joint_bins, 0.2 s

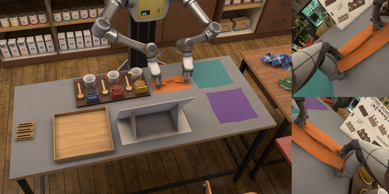R joints 81 50 -98 111 37 -61 97, 684 -116 837, 3 0 -100, 100 4 3, 52, tips 13 15 134, 25 83 135, 7 83 135, -10 43 71. L joints 54 38 -59 107 30 -80 67, 687 90 837, 3 0 -100, -99 11 -3, 49, tips 13 -18 134, 26 -83 135, 7 -84 135, -11 -43 72. Torso joints 645. Base. Camera 2008 -614 2231, -64 21 -74, 27 96 3

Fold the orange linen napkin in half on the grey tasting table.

128 127 128 126 128 128 128 85 128 129 128 128 128 128 128 128 128 128 128 128 128 127 128 126 128 129 127 118 128 128 128 128 128 128 128 128 128 128 128 128 128 128 128 128
